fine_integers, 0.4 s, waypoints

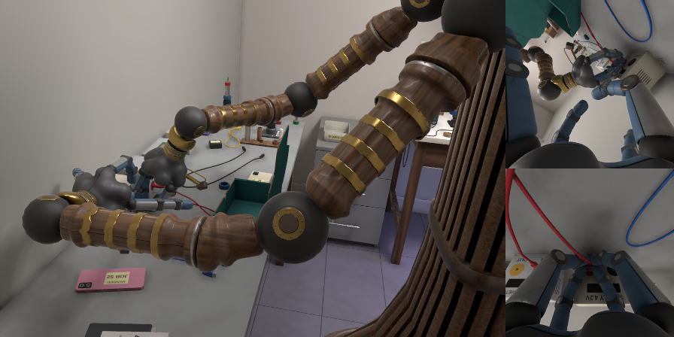R 767 -9 847, 46 -1 -89, 65 69 33, 11, tips 0 -15 177, 14 1 177, 2 16 176, -16 -2 177. L 726 160 985, -11 -96 -24, 12 23 -97, 17, tips 0 18 163, 144 0 159, 0 -18 163, -140 0 163. Base. Camera 330 1024 1465, 13 -90 -42, -99 -16 5
76674,-882,84685,10681,24614,2428,1089,0,-1481,17680,1416,50,17679,250,1568,17646,-1562,-240,17673,72594,16018,98488,-2476,-24544,19276,1722,0,1849,16295,14446,-6,15903,-41,-1833,16283,-13994,-1,16283,0,0,0

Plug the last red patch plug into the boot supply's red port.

76522,-885,84774,10708,24638,2407,3427,0,-2438,17848,2426,8,17897,-177,2946,18012,-2879,122,17945,72528,16010,98536,-2468,-24539,19273,1733,0,1855,16296,14589,-6,15766,-42,-1824,16299,-14551,-1,15720,-31,-1,-1
